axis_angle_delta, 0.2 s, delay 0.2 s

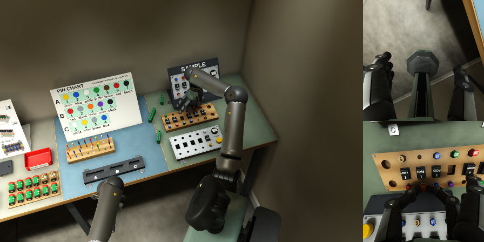R 388 -692 933, 0 0 -100, 76 65 0, 8, tips 0 -14 144, 23 90 139, 0 12 146, -23 90 139. L 485 22 946, 0 0 -100, 0 -100 0, 126, tips 0 76 145, 23 -74 147, 0 -74 147, -23 -74 147. Base. Camera 4 425 2385, 23 -55 -80, -92 -38 0

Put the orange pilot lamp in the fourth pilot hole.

right position: -4.2 7.9 0.6; rotation: 0.86 -0.51 0.01 0.9; gripper: 0.0; thumb: 0.0 1.5 -0.7; index: 0.0 -1.1 0.6; middle: 0.0 -2.2 -1.1; ring: 0.0 -1.1 0.6
left position: -0.1 0.0 0.0; rotation: -0.43 -0.90 0.07 0.1
base: 0.0 0.0 0.0
